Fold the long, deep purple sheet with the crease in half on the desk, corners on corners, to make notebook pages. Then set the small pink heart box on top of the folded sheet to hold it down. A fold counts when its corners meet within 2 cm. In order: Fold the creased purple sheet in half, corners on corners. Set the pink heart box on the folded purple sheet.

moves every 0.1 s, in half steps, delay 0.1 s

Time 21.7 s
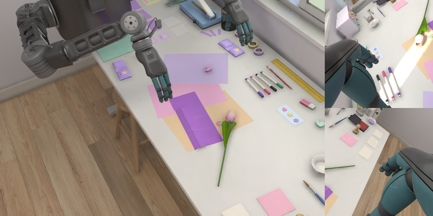C545 R471726501499600500546500411096t515488623i521606624m504606625r487607622e373706523 L543748591500600500455500589096t515512623i521394624m504394625r487393622e522746690

hold
Rm500498500
Ri498500500m500481499r500489501
Ri496500500m500456485r500458494
Ri495500500m502445462r502437467
Rm502460457r503450448
Ri498500500m502483470r502479458
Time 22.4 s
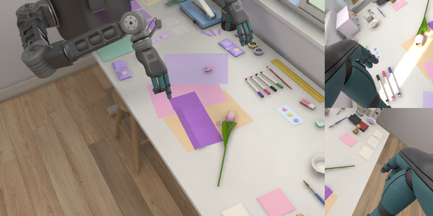C545 R471726501499600500546500411073t515488623i516604624m505547590r489542590e373706523 L543748591500600500455500589096t515512623i521394624m504394625r487393622e522746690

Rr501497480
Rm500499494r500499493
Rm500500495r500500495
Lt507496501i500497499m500499500
Lt537474501i501491496m500491499r500496499
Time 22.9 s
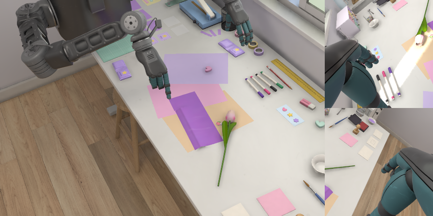C545 R471726501499600500546500411072t515488623i515606624m506543575r490540567e373706523 L543748591500600500455500589096t517511623i521394624m504394625r487393622e522746690

Lt557443487i503475486m500478495r499487495
Lt549419467i505470479m500462483r497472485
Lt509414453i504473478m500465479r496470480
Lt485440464
Lm501491491r498490491
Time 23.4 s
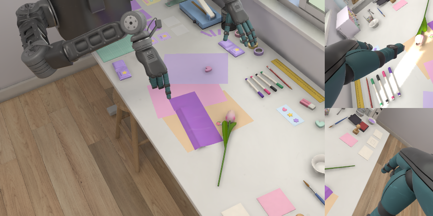C545 R471726501499600500546500411072t515488623i515606624m506543574r490540566e373706523 L543748591500600500455500589037t569408581i526362603m504350605r484360602e522746690

Lt488488492i501495494r499495495
Lt493495497i501496496
Lt495498500
R504502502503500498500 Li501497496
R511506507508500493500 Lt499500500i500497496
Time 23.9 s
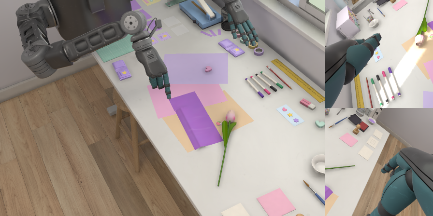C545 R472726501500600501546501411072t515488623i515606624m506543574r490540566e373706523 L543748591500600500455500589030t555396575i527357598m505347602r483355597e522746690

R519510512512500489500e497506499 Li500499499
R526514517516500484500e502508499
R532516523523502480500e497514499
R540516530529504474500e497516499 Li500499499
R545514534536506470500e497520499
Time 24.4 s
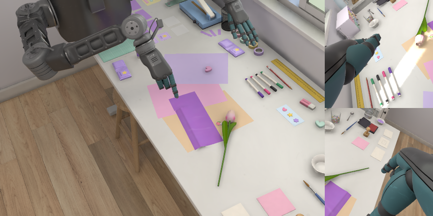C545 R480730507516597518546509412072t515488623i515606624m506543574r490540566e373709523 L543748591500600500455500589030t555396574i527356596m505347602r483355597e522746690

R550510538543506466500e502522499
R553506543550508462500e499528498
R556500544556512461500e497528499
R557492543564516458500e496532500
R557480539572520456500e500530500
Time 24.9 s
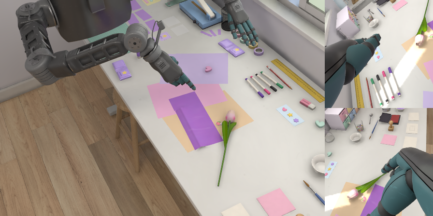C545 R495729519548570554544534417072t515488623i515606624m506543574r490540566e373715523 L543748591500600500455500589030t555396574i527355595m505347602r483355597e522746690

R555466531578524455500e498534501
R549458518587528454500e494538501
R544452500595530456500e498542504
R535448477602532457500e498540504
R528446456607534457500e499542505
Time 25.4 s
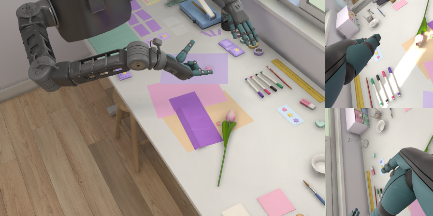C545 R508715522577493563548572449072t515488623i515606624m506543574r490540566e373724524 L543748591500600500455500589030t555396574i527355595m505347602r483355597e522746690

R517452434612538458500e497544506
R509460421618536460500e502546511
R503472413619536459500e505544513
R501484414618534457500e514542517
R503500425618530457500
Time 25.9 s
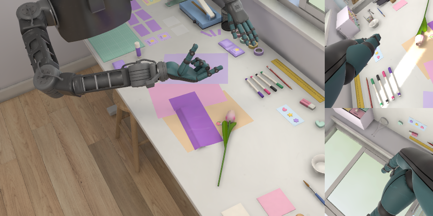C545 R511704499572431491570571511072t515488623i515606624m506543574r490540566e374735527 L543748591500600500455500589030t555396574i527355595m505347602r483355597e522746690

R505516437617528458500
R505538449616528461500
R503558457617528462500
R500584468617530467500e536532535
R496610481618532468500e533530534
